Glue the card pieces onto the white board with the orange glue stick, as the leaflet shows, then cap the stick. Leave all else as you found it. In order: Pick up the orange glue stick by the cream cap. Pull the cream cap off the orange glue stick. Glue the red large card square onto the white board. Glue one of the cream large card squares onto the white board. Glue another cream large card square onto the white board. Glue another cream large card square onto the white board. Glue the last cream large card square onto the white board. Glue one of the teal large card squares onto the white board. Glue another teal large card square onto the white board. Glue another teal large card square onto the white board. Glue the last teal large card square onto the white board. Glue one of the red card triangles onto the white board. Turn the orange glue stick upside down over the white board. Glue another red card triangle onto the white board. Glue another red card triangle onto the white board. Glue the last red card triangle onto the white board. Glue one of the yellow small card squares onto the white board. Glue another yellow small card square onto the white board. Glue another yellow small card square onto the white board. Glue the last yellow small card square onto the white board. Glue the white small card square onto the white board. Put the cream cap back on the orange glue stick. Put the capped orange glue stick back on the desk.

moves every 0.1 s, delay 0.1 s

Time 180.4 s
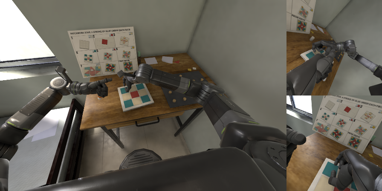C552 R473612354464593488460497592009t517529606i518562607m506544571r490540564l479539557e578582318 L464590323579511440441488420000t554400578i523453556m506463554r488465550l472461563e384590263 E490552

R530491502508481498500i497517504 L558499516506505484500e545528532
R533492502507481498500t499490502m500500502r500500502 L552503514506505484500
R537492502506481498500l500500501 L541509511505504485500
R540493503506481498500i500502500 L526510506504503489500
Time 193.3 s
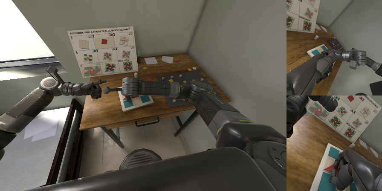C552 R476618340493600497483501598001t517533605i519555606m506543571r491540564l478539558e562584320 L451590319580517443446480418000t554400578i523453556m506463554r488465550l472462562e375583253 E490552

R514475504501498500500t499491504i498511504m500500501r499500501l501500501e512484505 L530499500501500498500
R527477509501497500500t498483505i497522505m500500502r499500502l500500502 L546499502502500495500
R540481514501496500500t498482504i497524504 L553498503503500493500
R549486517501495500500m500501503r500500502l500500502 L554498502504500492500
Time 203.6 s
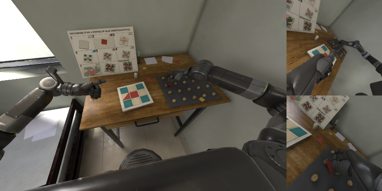C552 R549613362494599511467488594000t533578595i529610621m505540564r490538559l478537555e624565286 L451590319580517443446480418000t554400578i523453556m506463554r488465550l472462562e374583253 E490552

R503514488507506500500
R500517495
R500515499
R500510499
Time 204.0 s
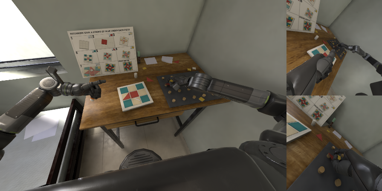C552 R550618359495598517472482594000t533578595i529610621m505540564r490538559l478537555e625566284 L450590319580517443446480418000t554400578i523453556m506463554r488465550l472462562e374583253 E490552

R501504497
R501500494
R502498490
R503498487
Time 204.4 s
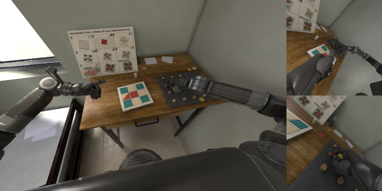C552 R551620357495598517472482594000t533578595i529610621m505540564r490538559l478537555e626567282 L450590319580517443446480418000t554400578i523453556m506463554r488465550l472462562e374583253 E490552

R503499485
R503499485
R503499485
R502499487
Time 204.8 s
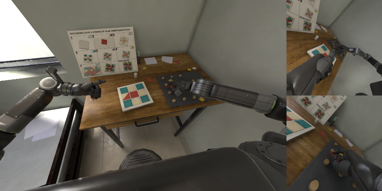C552 R552620352495598517472482594000t533578595i529610621m505540564r490538559l478537555e628565280 L450590319580517443446480418000t554400578i523453556m506463554r488465550l472462562e374583253 E490552

R502500491
R500499496
R500493501
R499486504499500500500
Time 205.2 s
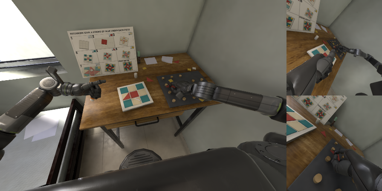C552 R552619350495598517472482594000t533578595i529610621m505540564r490538559l478537555e629563277 L450590319580517443446480418000t554400578i523453556m506463554r488465550l472462562e374583253 E490552

R498483507496503500500
R497484511493506501500
R495485517491509501500
R494485521491510501500
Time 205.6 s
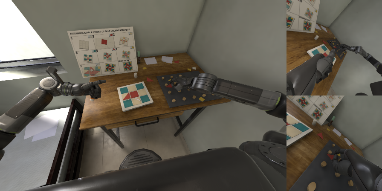C552 R551613354495599509479490597000t533578595i529610621m505540564r490538559l478537555e626564283 L450590319580517443446480418000t554400578i523453556m506463554r488465550l472462562e374583253 E490552

R492486522491509500500
R493487520493507500500
R496491512496504500500
hold
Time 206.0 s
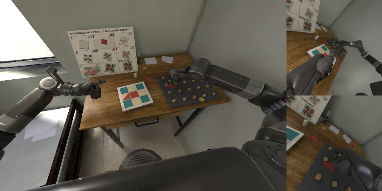C552 R549609361495600500489500599000t533578595i529610621m505540564r490538559l478537555e620567292 L451590319580517443446479418000t554400578i523453556m506463554r488465550l472462562e374583252 E490552

hold
R500499498500500500500
R500499499
hold
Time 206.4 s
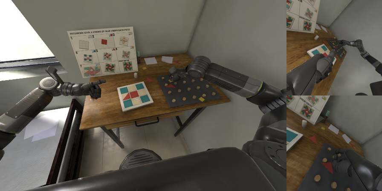C552 R549609361495600499490500599000t533578595i529610621m505540564r490538559l478537555e620567292 L450590319580517443446480418000t554400578i523453556m506463554r488465550l472462562e374583253 E490552

Rt500498502i499500501
Rt499484516i496499501m500500502
Rt494457529i491498502m500501505r500500502
Rt489431528i491496502m501502507r500501505l500501502
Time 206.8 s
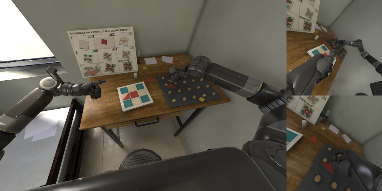C552 R549609361495600499489500599000t532564610i524609622m505540566r490538559l478537555e620567292 L450590319580517443446479418000t554400578i523453556m506463554r488465550l472462562e374583253 E490552

Rt486427515i492496502m501501506l501501503
Rt487447501i494497501m501502505
Rt492472496m500502504r500502503l501501503
Rr500501501l500501502
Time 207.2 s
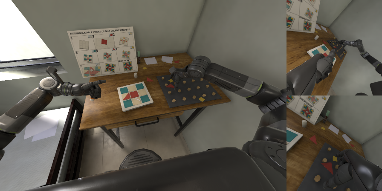C552 R549609361495600499489500599065t517494625i516606624m507542572r490539564l479538558e620567292 L450590319580517443446480418000t554400578i523453556m506463554r488465550l472462562e374583253 E490552

Rr500501501
R499500502500502500500t499509501i500495502r500500501
R498501509500506500500t500511501i500490502
R497502513500509500500t500512501i500489502
